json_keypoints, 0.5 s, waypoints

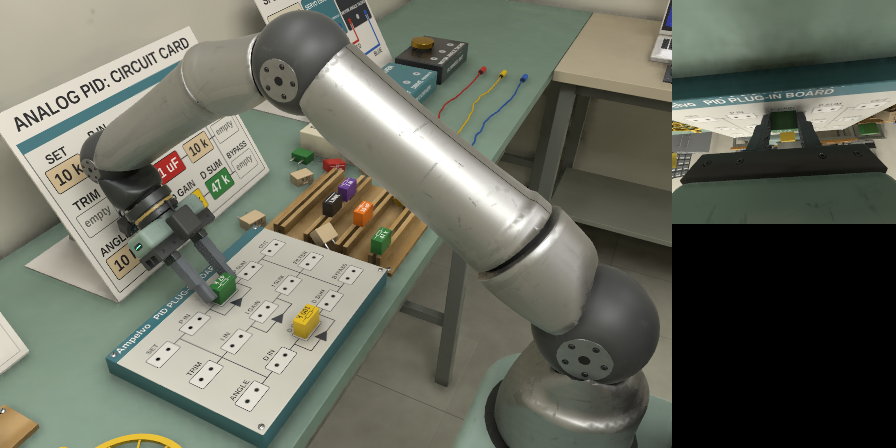R 512 9 18, -70 0 -71, 0 -100 0, 36. Camera 51 510 587, 39 -72 -58, -88 -48 0
{"arm": {"points": [596.3, 9.0, 103.2, 512.1, 36.6, 17.7, 512.0, -19.2, 17.9]}}

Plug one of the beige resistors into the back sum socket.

{"arm": {"points": [596.4, 9.0, 106.3, 512.1, 42.6, 20.9, 512.0, -25.2, 21.2]}}
